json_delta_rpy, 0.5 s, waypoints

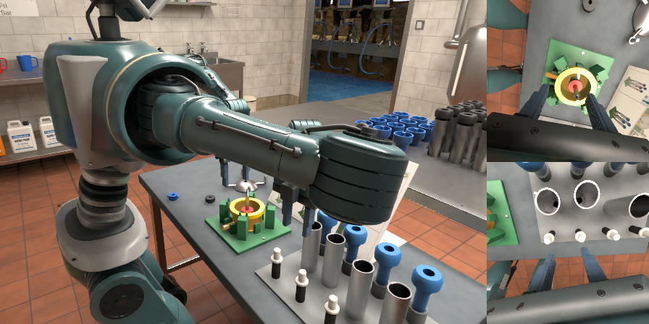R 300 -281 184, 0 0 -100, 17 -99 0, 44. L 331 23 161, 0 0 -100, 100 6 0, 63. Base. Camera -132 -722 601, 50 76 -40, 84 -55 1

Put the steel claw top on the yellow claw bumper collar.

{"right": {"position": {"x": 0.1, "y": 0.3, "z": 0.1}}, "left": {"position": {"x": 129.8, "y": 154.4, "z": -37.8}, "rotation": {"roll": 0.0, "pitch": 0.4, "yaw": 12.7}, "grip": 1.00}, "base": {"forward": 0.0, "left": 0.1, "turn_left": 0.0}}
